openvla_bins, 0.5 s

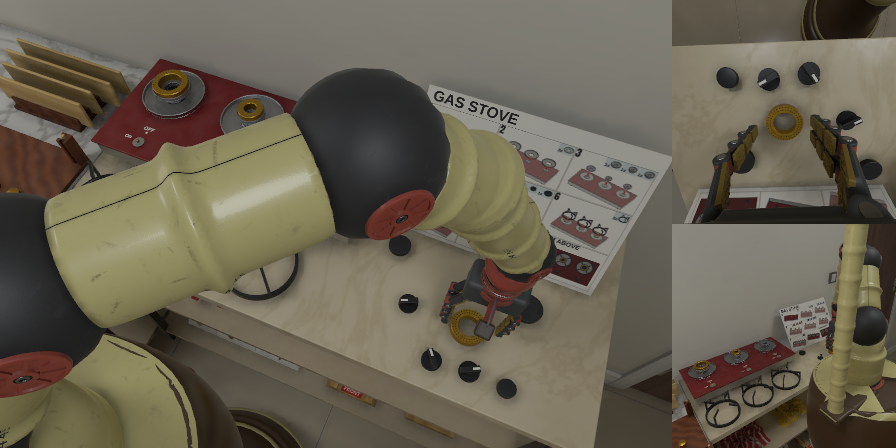R 251 172 907, 1 49 87, -92 -33 20, 84. Base. Camera 1790, -1 -50 -87

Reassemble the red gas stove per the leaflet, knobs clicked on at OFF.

126 127 129 128 128 128 163 128 128 128
